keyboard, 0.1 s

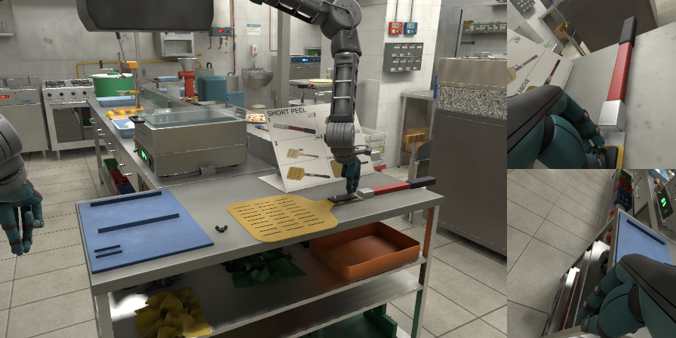R -430 350 642, 7 98 -17, -23 18 96, 0, tips 15 42 125, 24 51 126, 7 51 125, -10 41 61. L 310 442 1184, 0 100 1, -47 1 -88, 8, tips 16 -33 124, 24 -56 126, 6 -57 125, -10 -43 55. Base. Camera 484, 0 30 95, 100 1 0

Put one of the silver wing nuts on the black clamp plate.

L> f1 x8
